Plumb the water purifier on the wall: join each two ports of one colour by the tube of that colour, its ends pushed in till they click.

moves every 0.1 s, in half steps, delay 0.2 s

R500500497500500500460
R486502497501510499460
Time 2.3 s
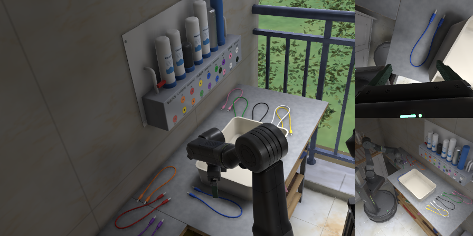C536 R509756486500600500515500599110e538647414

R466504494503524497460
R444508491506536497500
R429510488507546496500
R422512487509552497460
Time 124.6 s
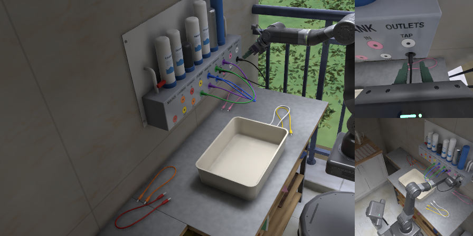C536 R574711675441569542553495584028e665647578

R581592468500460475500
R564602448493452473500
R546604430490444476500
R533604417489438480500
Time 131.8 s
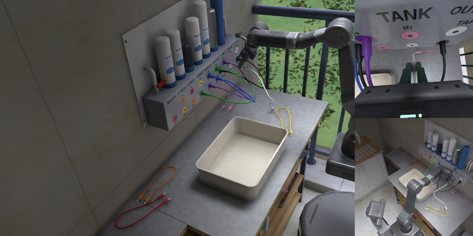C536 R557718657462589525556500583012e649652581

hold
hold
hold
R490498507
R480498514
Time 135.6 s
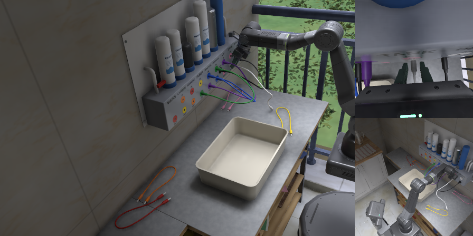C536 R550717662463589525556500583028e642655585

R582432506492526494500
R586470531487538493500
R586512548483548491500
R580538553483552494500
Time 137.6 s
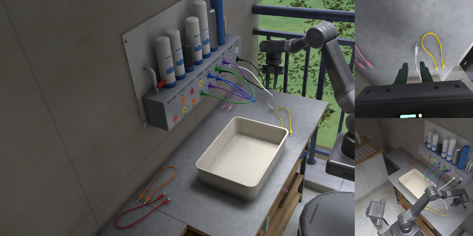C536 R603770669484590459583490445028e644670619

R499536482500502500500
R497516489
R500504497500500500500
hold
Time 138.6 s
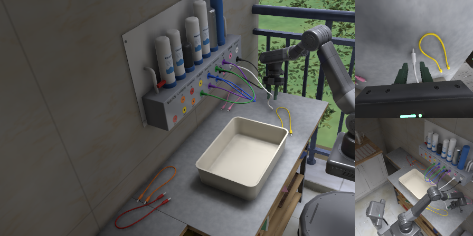C536 R603780664484589456580486442028e641673621

R500498497
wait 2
R497520486503500497500
R492542474504500496500
R490544473
R495536480
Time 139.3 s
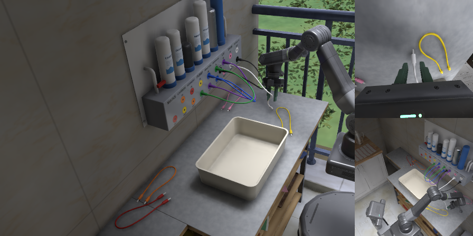C536 R602785662486590458580485441028e640673620

R497524486
R497516491
R499508493
R500504494
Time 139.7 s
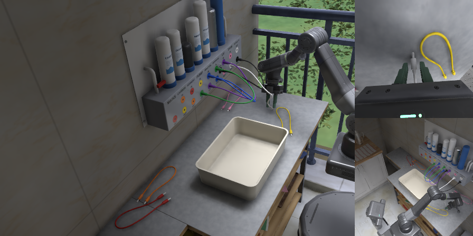C536 R601791659486590458580485441028e637675621

hold
hold
hold
R501498499500500500472
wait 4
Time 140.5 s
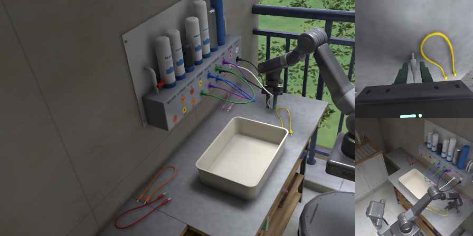C536 R601792659486590458580485441028e637675621

hold
hold
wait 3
R499472499501498501500
R497442500501496504500
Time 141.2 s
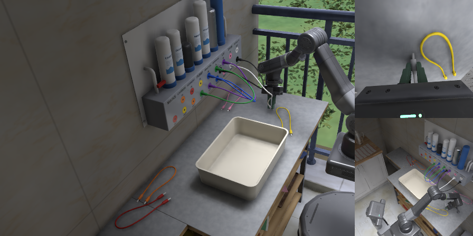C536 R601792659486590458580485441012e637675621

R499412501503490509500
R497394506505478517500
R494382508515458530500
R491380508524444538500
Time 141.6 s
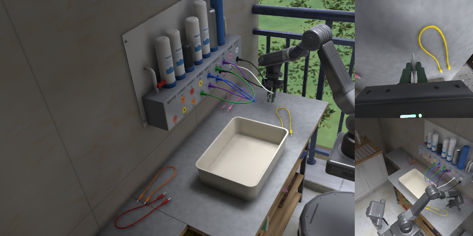C536 R600774660483590459586493449012e643668615

R487380507534440534500
R484382504544442527500
R482382501549442522500
R480382500552442519500
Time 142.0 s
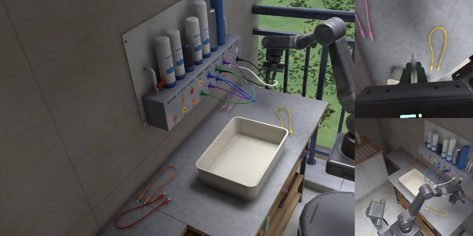C536 R597748662476593473597523493012e652657601

R473382501552442516500
R469382503554440515500
R460384502556438512500
R453388504556442509500
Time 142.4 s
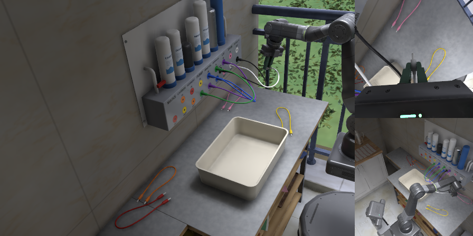C536 R592722662470595500584527546012e659650586

R439412515552454508500
R430442526545464506500
R432476533528478503500
R442502532514492503500
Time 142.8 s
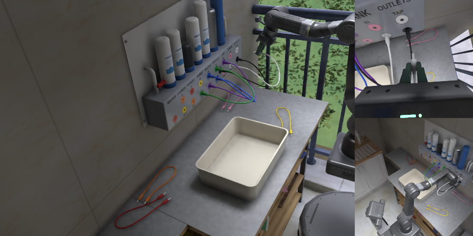C536 R579703666461589524560505580012e660648580

R457514525506498503500
R473512515
R489504508
R499500501500500500500
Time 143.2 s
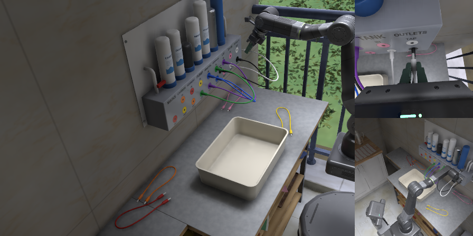C536 R568704672459587528556500583012e653651585

hold
hold
hold
hold
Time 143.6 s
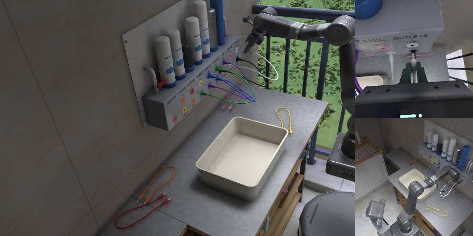C536 R568705672459587528556500583012e653651585

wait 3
R490498507
R480498514500498500500
R480498514
R487498510
R490496504501500501500
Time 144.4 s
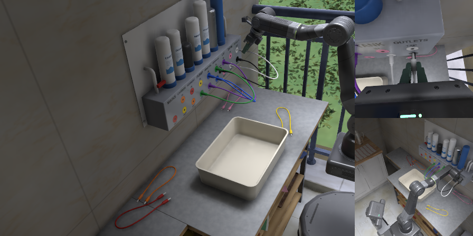C536 R565705674459587527556500583012e649653588

R490498504
R490498507501500501500
R489498508
R489498508
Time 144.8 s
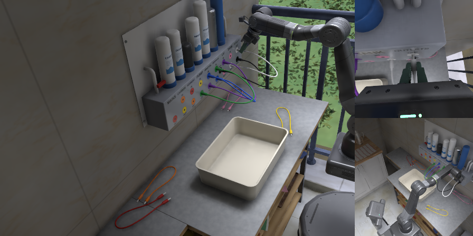C536 R563704676459587527555500583012e647654590

hold
hold
hold
R487498507504500504500
R479498513504500507500
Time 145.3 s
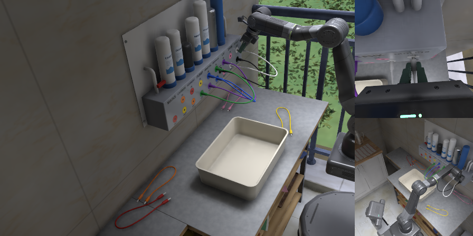C536 R562704676459587527555500583012e646655590

R470496518504502507500
R466496522506502509500
R469496519507500510500
hold
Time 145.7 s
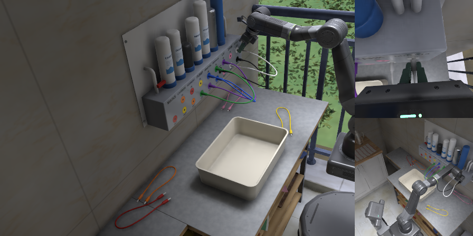C536 R561705677459587528556500583012e644656592

hold
R490496507504500504500
R504498499501500501500
R507498496
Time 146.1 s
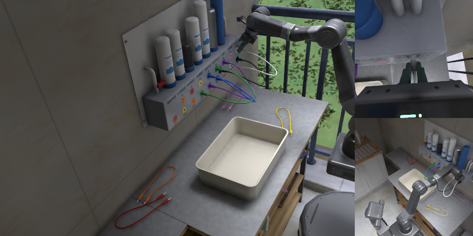C536 R561705677459587528556500583012e645656592

R509498494
hold
hold
R503498497499500499516
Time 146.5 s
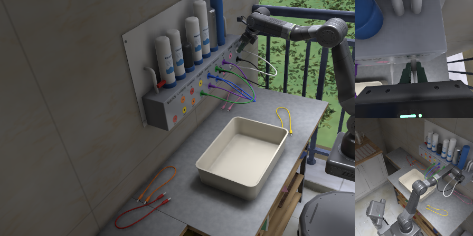C536 R561705677458586528556500583012e646655590

R501498499
hold
hold
hold
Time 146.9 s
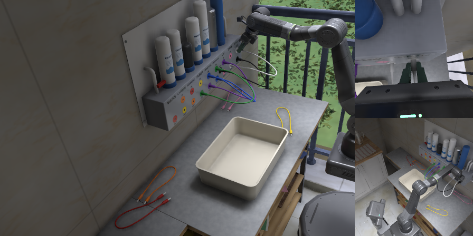C536 R561705677458587528556500583016e646655591

R501498499
hold
hold
R524462493504502499500
R547428493513504496500
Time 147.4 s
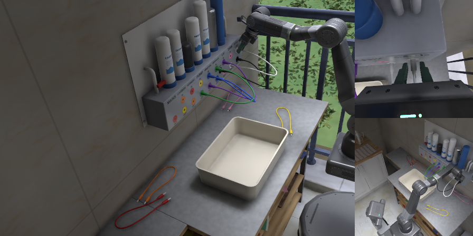C536 R561704677458587528556500583028e646655591

R572416516535510490500
R582430546557516486500
R564450563568510492500
R536472565569500499500
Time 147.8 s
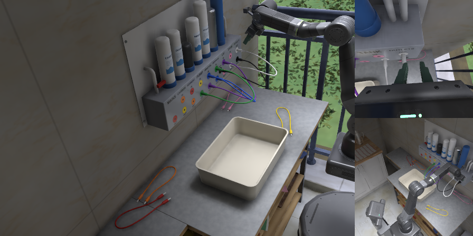C536 R575689682467579551561477576028e655650583

R514490554558488510500
R501504541545480520500
R501514535532476530500
R504520530521474536500
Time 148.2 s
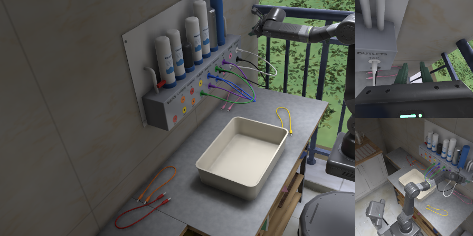C536 R580686694459548577560450563028e662648579

R511522531515476538500
R514530534510476538500
R505548537505472531500
R491568537504466521500
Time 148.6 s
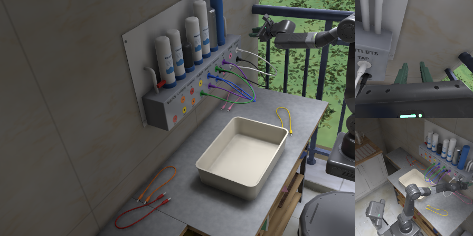C536 R581691701435524572560459568028e663649585

R470590532503460509500
R453604524500454497500
R441610508497450486500
R438608494496448479500
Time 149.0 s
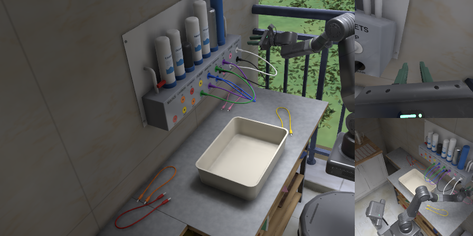C536 R575711709415518550541462583028e657658606

R441604480496446473500
R445600470496444470500
R451598464499442467500
R455598463500442463500
